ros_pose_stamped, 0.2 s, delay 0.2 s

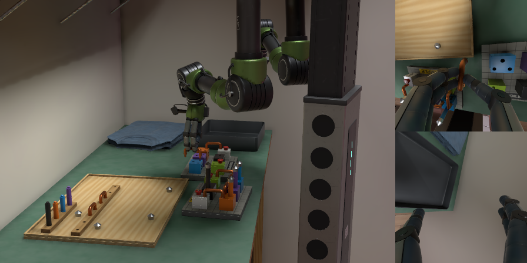R 319 -512 1095, 48 -57 -67, 43 -51 74, 126, tips 0 -75 146, 12 74 147, -12 74 147. L 323 15 948, -2 28 -96, 6 -96 -28, 5, tips 0 11 145, 12 -11 146, -12 -11 147. Base. Camera -454 1718 1481, 39 -88 -25, -91 -41 0
right_pose: {position: {x: 0.3195, y: -0.5116, z: 1.0947}, orientation: {x: 0.858, y: 0.313, z: 0.140, w: 0.382}}
right_gripper: {position: 0.1261}
right_thumb: {thumb_x: 0.0000, thumb_y: -0.0749, thumb_z: 0.1456}
right_index: {index_x: 0.0115, index_y: 0.0737, index_z: 0.1467}
right_middle: {middle_x: -0.0115, middle_y: 0.0737, middle_z: 0.1467}
left_pose: {position: {x: 0.3231, y: 0.0153, z: 0.9476}, orientation: {x: -0.990, y: -0.031, z: 0.006, w: 0.140}}
left_gripper: {position: 0.0054}
left_thumb: {thumb_x: 0.0000, thumb_y: 0.0113, thumb_z: 0.1448}
left_index: {index_x: 0.0115, index_y: -0.0113, index_z: 0.1465}
left_middle: {middle_x: -0.0115, middle_y: -0.0111, middle_z: 0.1466}
base: {forward: 0.0000, left: 0.0000, turn_left: 0.000}

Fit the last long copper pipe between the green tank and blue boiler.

right_pose: {position: {x: 0.3196, y: -0.5122, z: 1.0944}, orientation: {x: 0.859, y: 0.313, z: 0.141, w: 0.381}}
right_thumb: {thumb_x: 0.0000, thumb_y: -0.0748, thumb_z: 0.1456}
right_index: {index_x: 0.0115, index_y: 0.0736, index_z: 0.1468}
right_middle: {middle_x: -0.0115, middle_y: 0.0736, middle_z: 0.1468}
left_pose: {position: {x: 0.3057, y: -0.0543, z: 0.9168}, orientation: {x: -0.983, y: -0.126, z: 0.019, w: 0.134}}
left_gripper: {position: 0.0000}
left_thumb: {thumb_x: 0.0000, thumb_y: 0.0029, thumb_z: 0.1412}
left_index: {index_x: 0.0115, index_y: -0.0046, index_z: 0.1437}
left_middle: {middle_x: -0.0115, middle_y: -0.0030, middle_z: 0.1435}
